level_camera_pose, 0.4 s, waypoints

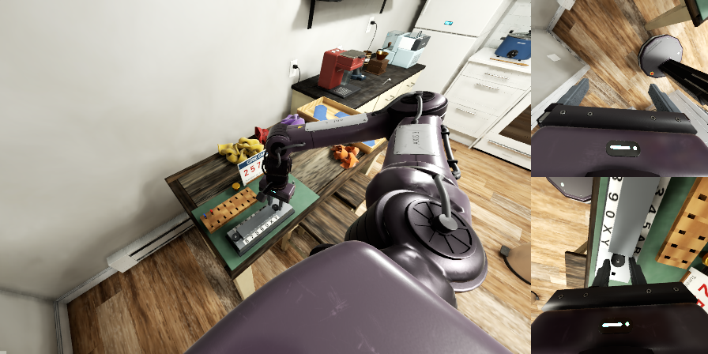R 39 585 390, 0 100 0, -87 0 49, 33. L -480 295 45, 0 100 0, 99 0 -11, 110. Base. Head -42 48. Camera 661, 0 74 67, 100 0 0
R510646348500600500413500549033 L380574261500600500599500489110 B500500500 E500500

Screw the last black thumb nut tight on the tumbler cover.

R510648347500600500413500549033
